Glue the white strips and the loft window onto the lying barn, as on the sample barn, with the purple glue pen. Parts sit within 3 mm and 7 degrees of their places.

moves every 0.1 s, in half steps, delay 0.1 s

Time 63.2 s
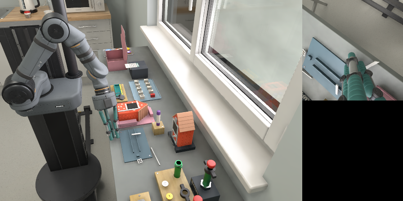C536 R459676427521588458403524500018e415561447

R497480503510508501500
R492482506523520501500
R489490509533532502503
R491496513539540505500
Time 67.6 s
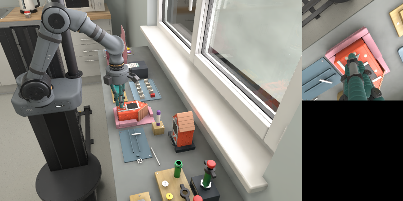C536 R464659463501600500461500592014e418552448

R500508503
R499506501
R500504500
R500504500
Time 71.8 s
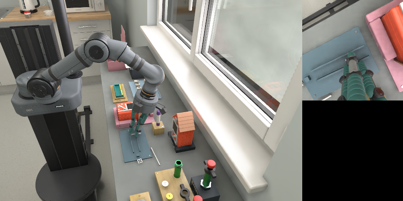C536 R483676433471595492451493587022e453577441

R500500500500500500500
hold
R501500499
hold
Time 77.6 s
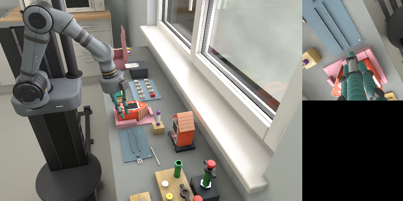C536 R471657441522597495413518454023e409549438

R547520411483472495500
R546520412484472500500
R546520412486472501500
R546520409490470499503
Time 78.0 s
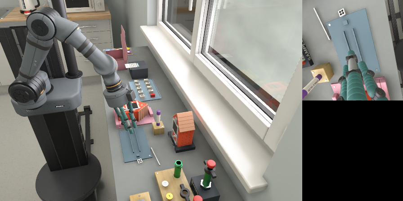C536 R481662422528595489426514434027e415554431

R546520412495470493500
R543520418499470486500
R541520430503472479500
R532522446504478477500
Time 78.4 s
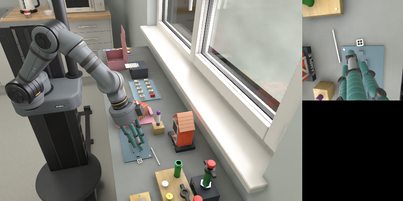C536 R490666403534594492444513419030e421561420

R519524469504488480500
R508520491503494487500
R503510503502498494500
hold
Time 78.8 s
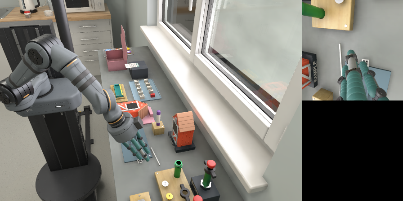C536 R495671394546589499455522413030e419569411

hold
hold
R500498500503502508500
R496496499505504518500
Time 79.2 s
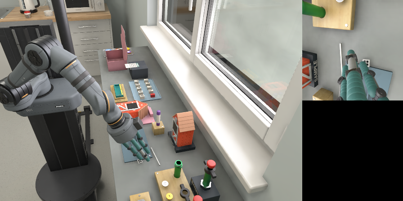C536 R495672395547589499455523414030e418569411

R494500498509506532500
R490502494513510546500
R487508491512512553500
R487512491509512553500
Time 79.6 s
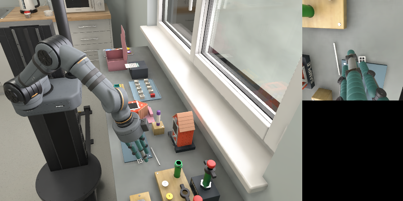C536 R493671394526597505447518417030e429569411

R490518494505508539500
R493520496503504521500
R496514499501502508500
hold
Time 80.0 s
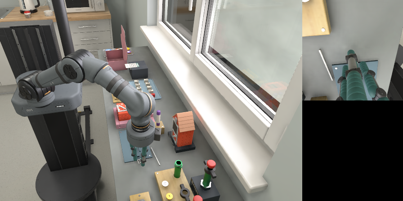C536 R491675393497599510439506421030e444580410

hold
hold
R501508499499502501500
R500514497
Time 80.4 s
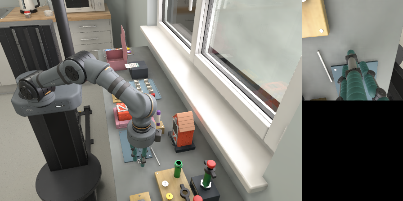C536 R491675393497599510438506422030e444581410

R500516500
R500516500
R500510500
R500504500499500499490
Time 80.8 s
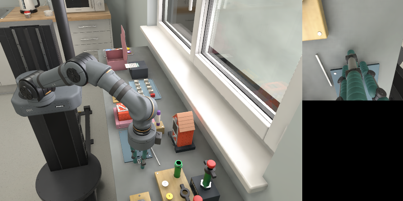C536 R491679392496599509437505422030e446583410

hold
hold
hold
hold
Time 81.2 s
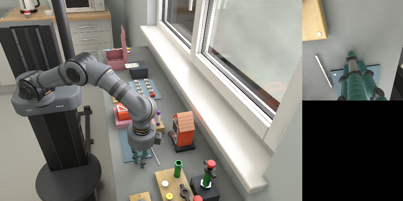C536 R491679393497600509437505422022e445582410

hold
R500500500
R500488503500498500500
R501474511497494497500
R502468540482478487500
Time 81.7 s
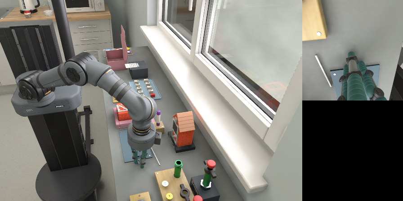C536 R491678393496600509438505422022e445582410

R503468566469462475500
R503466581458456468500
R503468581453456466500e426434589
R505468588454454470500e434460583
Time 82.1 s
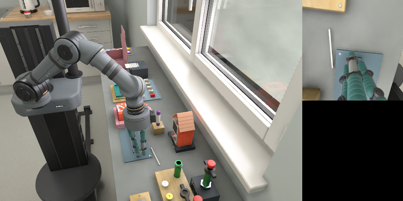C536 R492671405513598488458495409022e434566424

R506466599460450475500
R506466604469450486500
R505468606480450498500
R503470605488450511500
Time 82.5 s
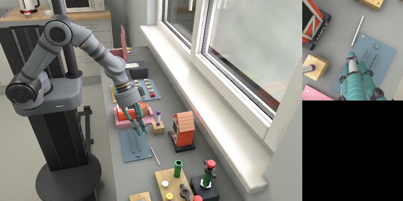C536 R493664426539587470491471405022e422560440

R501470605493450517500
R499476601500452524500
R497484594506454532500
R498490592511454539500
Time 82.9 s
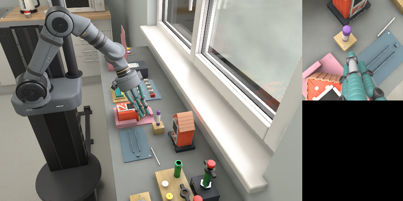C536 R493657448539590479530466411022e421555448

R497494594514454542500
R495500584516460539500
R496514553513474530500
R499522523510488519500
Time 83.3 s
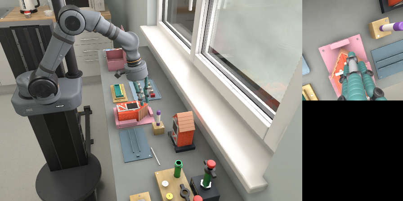C536 R492655467516599497564487424022e431556454

R500514506
hold
hold
hold
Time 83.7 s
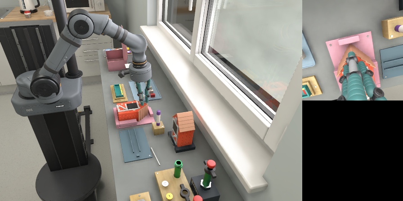C536 R492658470507600502569496428022e436559455

R500504497500502500500
R498506496
R499506499
R500506500
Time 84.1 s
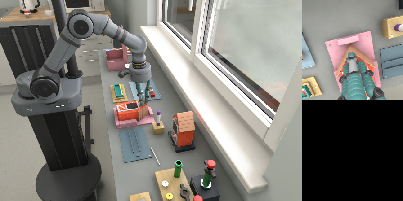C536 R492659470507600502568496427022e436559455

R500506500
R500506500
hold
R500502500
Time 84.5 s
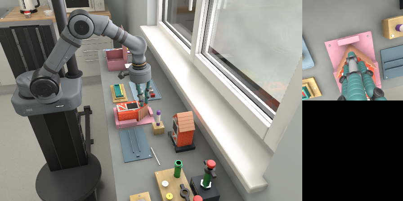C536 R492660470507600502568496427022e437560455

R500502500
R499504499
R500500500
hold
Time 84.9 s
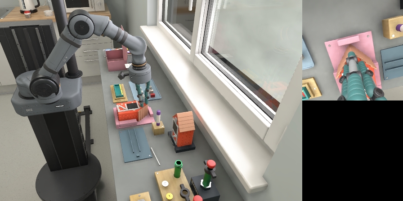C536 R492661470507600502568496427022e437560455

hold
hold
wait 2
R500500500500500500505
hold
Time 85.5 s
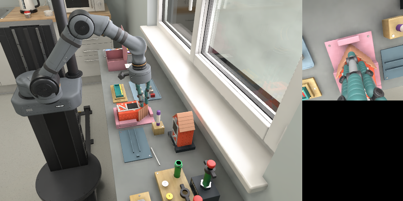C536 R492661470507600502568496427022e437560455

hold
hold
hold
R500492497500502500500
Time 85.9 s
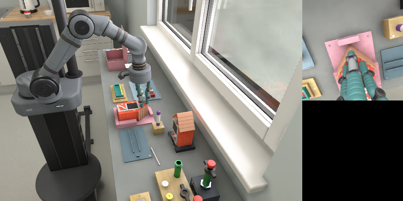C536 R492661470507600502568496427027e437560455

R501478496499502499500
R507468474496510489500
R518466444494522473496
R523464416491532462500
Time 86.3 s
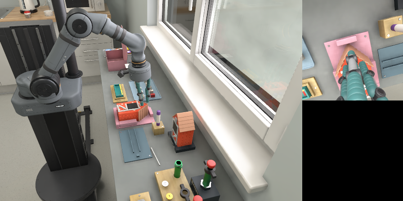C536 R493656468511599500565493425027e434558454

R527464403485538460494
R530464403482538463500
R530468403481538467500
R527488403487538475500
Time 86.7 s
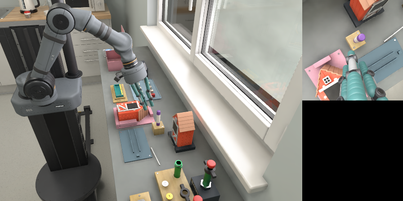C536 R498649448536592484538470413027e422552447

R525520405495538485495
R524544406505534491500
R523554411511532494500
R518554420522526496500
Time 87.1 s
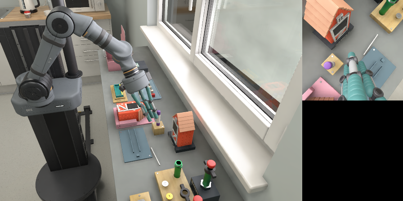C536 R503652427541586470509464407020e425555442

R516550431534520498500
R516546440540516498500
R514540448542514495500e507536423
R514534457544510493500e494552417
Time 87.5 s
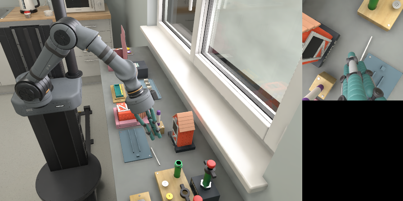C536 R507663412538591483492485401020e431561430

R512530465542504492500e491558420
R509530481538500493500
R507528495531498495500
R504516501518498495500
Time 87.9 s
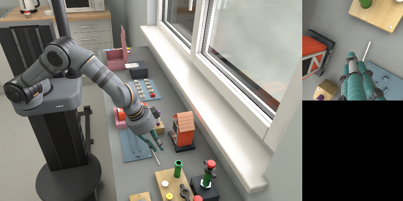C536 R509670404542590508486515402020e431573414

R501506501
R500500503501498499500
hold
hold
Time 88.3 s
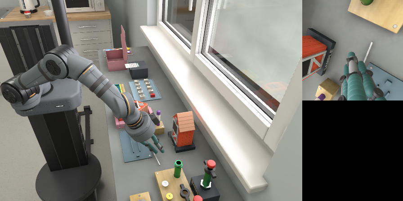C536 R509672404544589516488523404020e431576410

hold
R501504501
R504508501
R504510501
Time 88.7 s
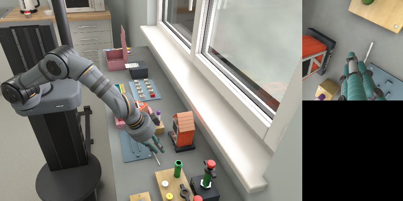C536 R510673404543589516488523404020e431577410

R501510499
R500508500
R500506500
R500506500
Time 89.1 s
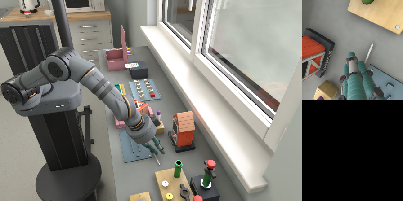C536 R510674404544589516488523404020e432578410

R500506500
R500504500
R500502500
R500502500
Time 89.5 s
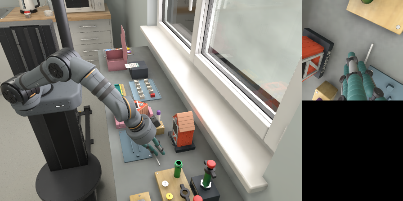C536 R510676404543589516488523404020e432579410

R500504500
hold
R500500500
hold
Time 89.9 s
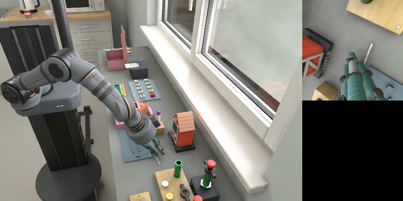C536 R510676404544589516488523403020e432579410

hold
hold
hold
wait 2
R501502501
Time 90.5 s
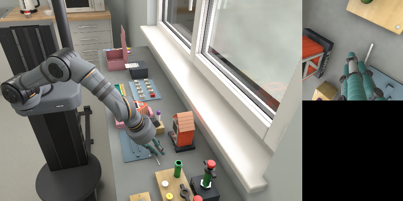C536 R510676404543589516488523404020e432579410

R504504501
R507504504
R507502504
R509500502
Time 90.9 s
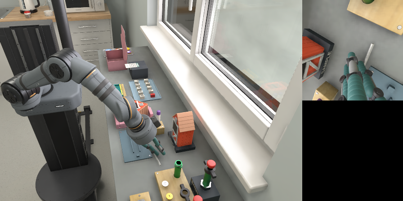C536 R511676404543589516488523403020e433579410

R507500501
R506502502
hold
hold
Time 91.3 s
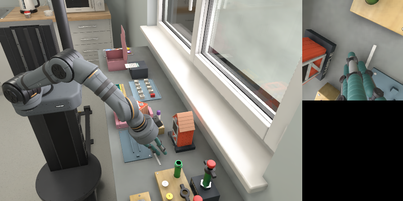C536 R512676405543589516488523404020e434580410

R500500500
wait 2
R500488500499500504500
R497480497496500510500
R494482492490500523500
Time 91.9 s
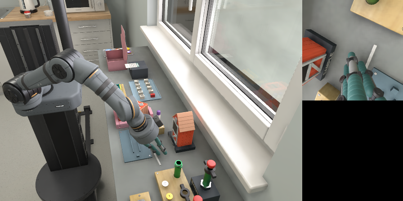C536 R512675405542589516488523403020e434579411

R491490484483500541503
R490500481480500549500
R489508479480500549500
R488514484484500536500
